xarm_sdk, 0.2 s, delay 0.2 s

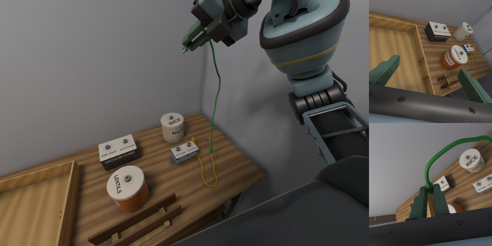R 464 -182 565, 72 37 -58, -4 -82 -57, 13. L 270 433 308, 73 -46 -51, -36 -89 30, 110. Base. Head -20 39. Camera 89 -29 635, 73 -27 -63, -34 -94 0
right.set_servo_cartesian([464.4, -182.4, 564.9, -135.6, -35.4, -32.2])
right.set_gripper_position(104)
left.set_servo_cartesian([270.1, 433.0, 307.7, 149.4, -54.0, 3.6])
left.set_gripper_position(850)
base.move(0.0, 0.0, 0.0)
head.move(-20.1, 38.9)

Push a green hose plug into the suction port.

right.set_servo_cartesian([464.3, -182.4, 565.0, -135.7, -35.5, -32.1])
right.set_gripper_position(0)
base.move(-0.2, -0.2, 0.0)
